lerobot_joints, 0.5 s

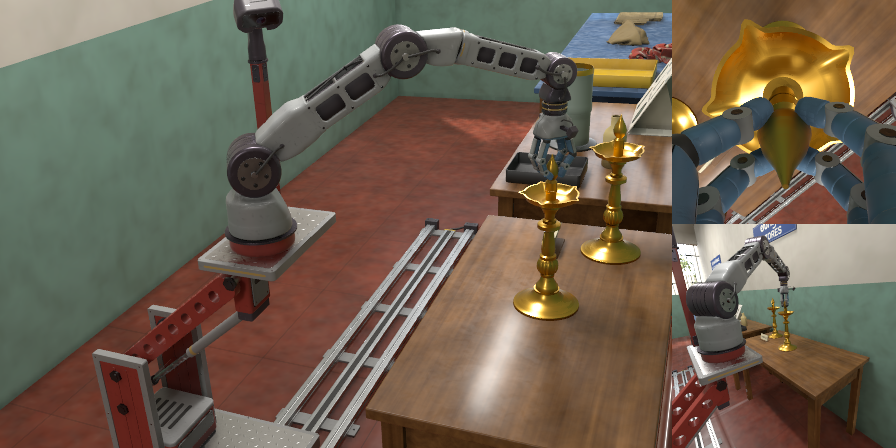R joints -32 52 56 0 72 168, 818 385 1119, 0 -1 -100, -72 -70 1, 14, tips 19 -14 145, 18 15 145, -18 10 144, -18 -10 144. Torso joints 540. Base. Camera 1136 -1491 1844, -40 82 -41, 91 41 -7
{"j1.pos": -32.1, "j2.pos": 52.0, "j3.pos": 56.4, "j4.pos": -0.3, "j5.pos": 72.0, "j6.pos": 167.9, "grip.pos": 11, "thumb_x.pos": 19.2, "thumb_y.pos": -14.2, "thumb_z.pos": 145.0, "index_x.pos": 18.4, "index_y.pos": 15.4, "index_z.pos": 145.5, "middle_x.pos": -18.4, "middle_y.pos": 10.4, "middle_z.pos": 144.3, "ring_x.pos": -18.4, "ring_y.pos": -9.7, "ring_z.pos": 144.1, "t1.pos": 539.9, "forward.pos": 0.0, "left.pos": 0.0, "turn_left.pos": 0.0}

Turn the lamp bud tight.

{"j1.pos": -32.0, "j2.pos": 51.8, "j3.pos": 56.5, "j4.pos": -0.3, "j5.pos": 71.7, "j6.pos": 165.4, "grip.pos": 14, "thumb_x.pos": 19.4, "thumb_y.pos": -17.1, "thumb_z.pos": 144.4, "index_x.pos": 18.4, "index_y.pos": 18.2, "index_z.pos": 145.3, "middle_x.pos": -18.4, "middle_y.pos": 13.1, "middle_z.pos": 144.2, "ring_x.pos": -18.4, "ring_y.pos": -12.6, "ring_z.pos": 144.2, "t1.pos": 539.9, "forward.pos": 0.0, "left.pos": 0.2, "turn_left.pos": 0.0}
